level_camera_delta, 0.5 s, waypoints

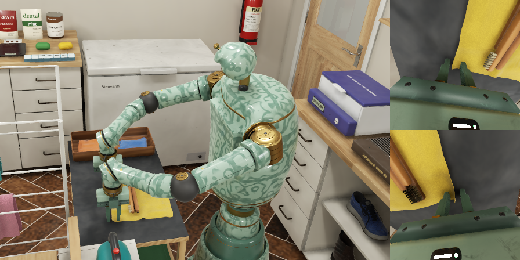R -256 1118 1460, 0 100 0, -98 1 -21, 24. L -204 1119 1257, 1 100 0, 97 -1 23, 25. Base. Camera 1132, 4 50 87, 100 -8 0

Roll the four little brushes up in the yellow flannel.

R500501500500500500494 L501502500502500494494 B500500500
